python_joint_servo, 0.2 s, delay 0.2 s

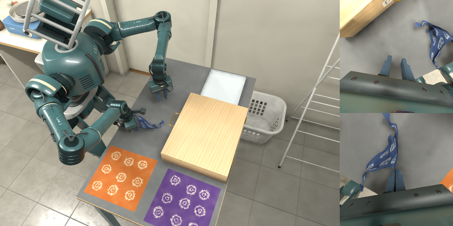R joints 95 37 -113 129 -110 62 -125, 345 -74 26, 15 19 -97, 68 -73 -4, 2. L joints 96 38 -100 113 -90 80 -151, 410 114 80, 3 -3 -100, -72 -70 0, 26. Torso joints 352. Base. Camera 827 -661 1091, -27 55 -79, 92 38 -5
right.servo_j([1.660, 0.640, -1.968, 2.252, -1.919, 1.078, -2.185])
right.gripper.move(0.002)
left.servo_j([1.668, 0.657, -1.746, 1.971, -1.565, 1.397, -2.634])
left.gripper.move(0.026)
torso.move(0.352)
base.move(0.000, 0.000, 0.000)

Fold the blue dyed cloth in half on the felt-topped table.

right.servo_j([1.657, 0.818, -2.018, 2.312, -2.024, 0.932, -2.433])
right.gripper.move(0.000)
